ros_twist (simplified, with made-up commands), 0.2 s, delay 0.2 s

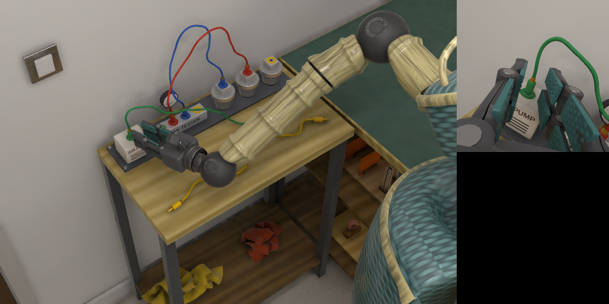R 722 434 107, 79 60 -9, 61 -79 3, 26. Camera -449 558 1389, 62 -18 -76, -31 -95 -2

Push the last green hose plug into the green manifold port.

twist: {linear: {x: -0.014, y: -0.129, z: 0.020}, angular: {x: -0.36, y: 0.33, z: 0.44}}
gripper: {position: 0.026}
